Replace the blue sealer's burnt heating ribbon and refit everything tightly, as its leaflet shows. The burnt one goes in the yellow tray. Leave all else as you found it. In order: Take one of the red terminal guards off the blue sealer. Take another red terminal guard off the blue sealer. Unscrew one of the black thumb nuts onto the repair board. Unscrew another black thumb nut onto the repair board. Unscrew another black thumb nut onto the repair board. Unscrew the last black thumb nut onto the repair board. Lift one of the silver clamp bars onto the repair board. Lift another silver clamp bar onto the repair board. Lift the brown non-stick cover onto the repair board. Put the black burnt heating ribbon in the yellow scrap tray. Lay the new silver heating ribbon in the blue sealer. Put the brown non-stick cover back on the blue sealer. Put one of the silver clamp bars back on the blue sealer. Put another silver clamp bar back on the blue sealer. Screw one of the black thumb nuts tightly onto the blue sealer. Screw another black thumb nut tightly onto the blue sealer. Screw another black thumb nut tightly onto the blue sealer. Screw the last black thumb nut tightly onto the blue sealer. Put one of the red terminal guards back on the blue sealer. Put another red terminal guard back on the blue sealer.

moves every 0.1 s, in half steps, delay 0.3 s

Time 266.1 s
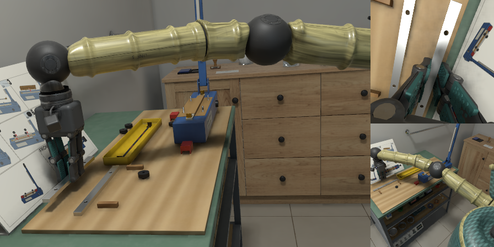C516 R431573447500600501401500517016e547519483

R570468585e550424634
R578484592e558432632
R582492597e564442626
R582498597
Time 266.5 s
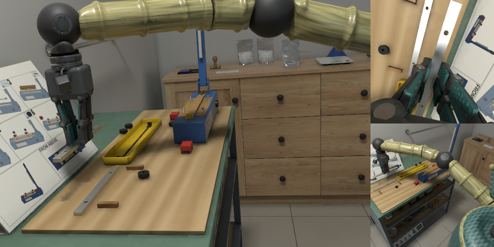C516 R441558458499600501401499517016e555501506

R582500597
R581500598
R582500597
R582500597
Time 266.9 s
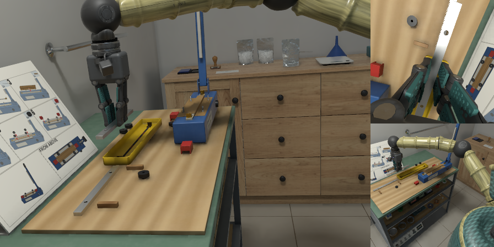C516 R458557479499600501401499517016e570490533

R582500597
R582500597
R582500597e585490578
R582502597
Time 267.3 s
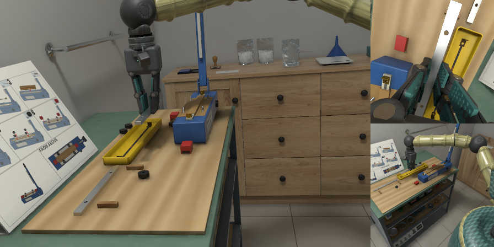C516 R476557500499600501401499516016e587487555

R581502594
R579506593
R573510587
R556516564
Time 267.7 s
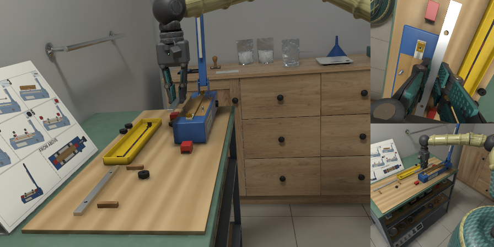C516 R494557521499600501401499516016e606486572

R534522541
R516516520
hold
hold
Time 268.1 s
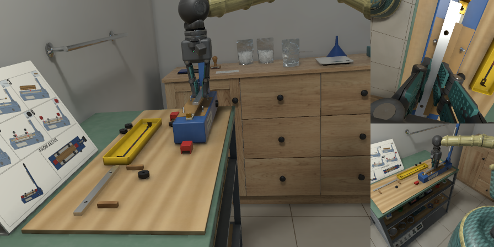C516 R507559537499600500401499517016e618488581

hold
R498506499
R500512500
R501516498502500505500
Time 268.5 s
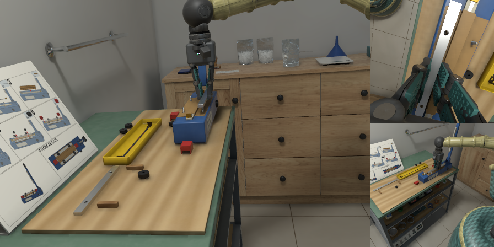C516 R509561539500600501401500517016e620489582

R503516499502500513500
R503514499502500522500
R503510499504500527500
R503504499504500518500
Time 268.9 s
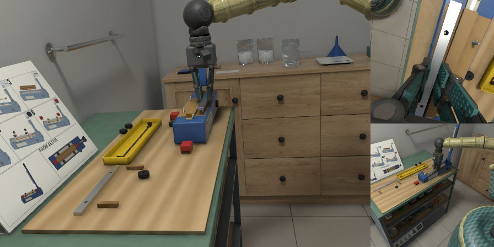C516 R509563539499600501401498517016e621490583

hold
hold
hold
hold
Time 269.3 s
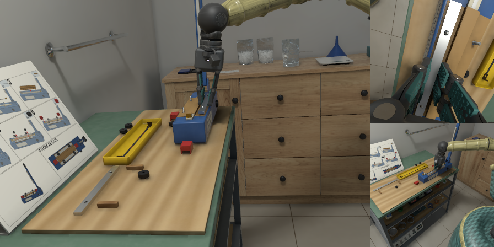C516 R509566539483598504403482516016e628490587

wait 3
R500500500500500500510
R500500500500500500506
hold
hold
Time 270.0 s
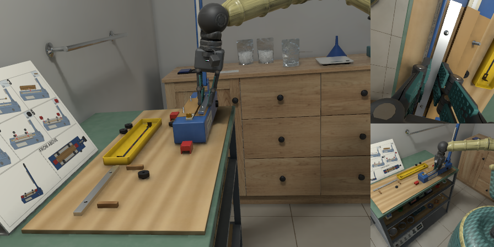C516 R509566539483599504403483516016e627490587

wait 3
R497480494
R490460485499500497500
R472452455
R452460421500500496504
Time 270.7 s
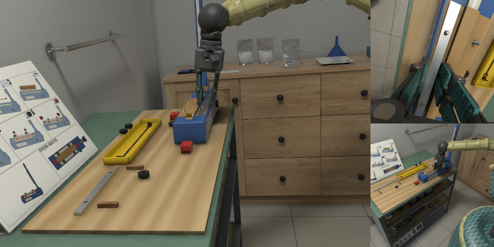C516 R509566539483598504403483516022e628490587

R437476402500500496500
R432492395500500496500
R433498393497500496500
R433500393499500497500
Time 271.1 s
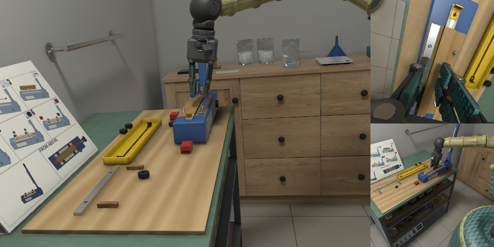C516 R501556527486599503402486516026e615484576

R433500393499500497500
R431500392499500497500
R430500394499500497500
R430500394499500497500
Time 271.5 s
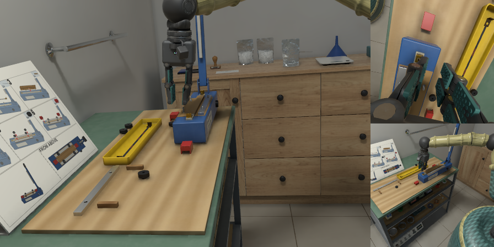C516 R489556507489599503402489517026e599482564

R433502393499500497500
R432504395499500497500
R432510395499500497500
R434516396499500497500
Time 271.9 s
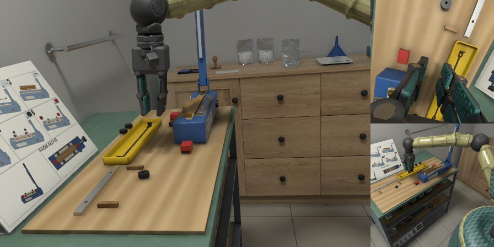C516 R471556480493600502402493517026e576485538

R439524403499500497500
R445532416
R454546430498500499500
R463556446499500497500
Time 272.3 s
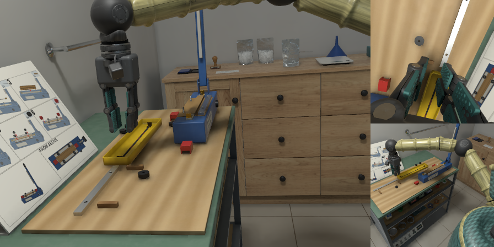C516 R458558459496600502401496517026e564491520

R477556467e477536458
R490548485500500500500e488522480
R496528498
hold
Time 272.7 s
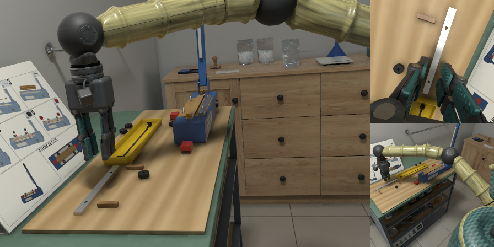C516 R448569442500600501401500517026e552504500

hold
hold
hold
hold
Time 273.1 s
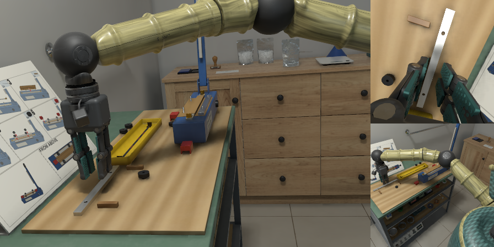C516 R447574441500600501401500517026e552506499

R499500502
hold
hold
hold
R501518498
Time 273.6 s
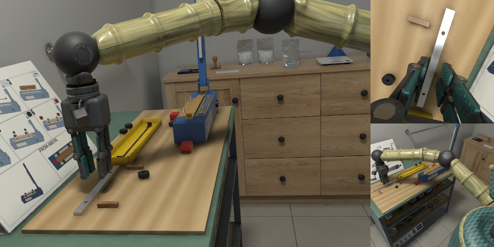C516 R446574441500600501401499517026e552506499

R500536500
R500542500
R500532500
R500518500
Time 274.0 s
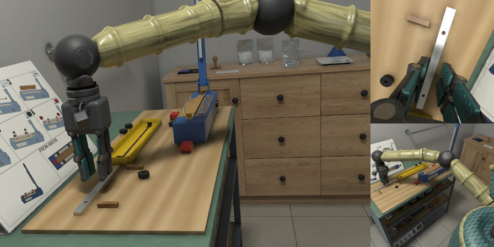C516 R447577441500600501401499517026e552507499

hold
hold
R502500501500500500484
hold
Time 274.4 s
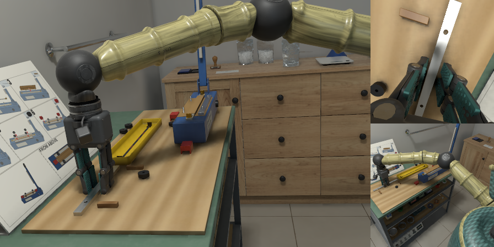C516 R446583441500600501401500517026e551510500

R500498500
hold
hold
R500500500500500500493
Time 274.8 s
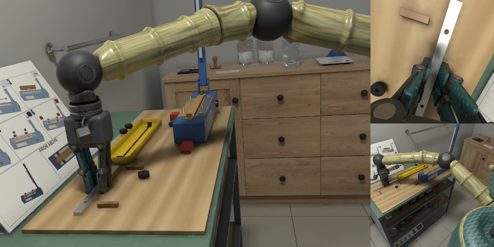C516 R446583441500600501401500517016e551510500

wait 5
R501498498
hold
hold
hold
R500484500
